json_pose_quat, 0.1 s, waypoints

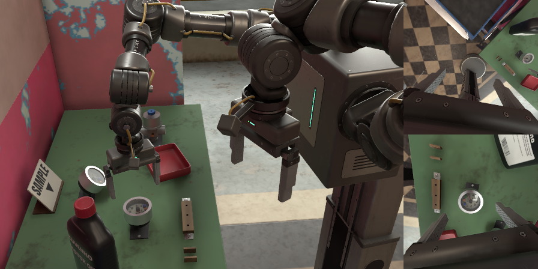R 521 -83 141, 0 0 -100, 97 24 0, 110. L 331 280 418, 0 0 -100, 34 -94 0, 110. Base. Camera 556 813 862, -20 -82 -54, -97 24 -1
{"right": {"position": [0.521, -0.083, 0.141], "rotation": [0.002, 0.617, 0.787, -0.002], "gripper": 0.110}, "left": {"position": [0.331, 0.280, 0.418], "rotation": [0.002, 0.985, 0.173, -0.001], "gripper": 0.110}, "base": [0.000, 0.000, 0.000]}

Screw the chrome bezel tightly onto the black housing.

{"done": true}
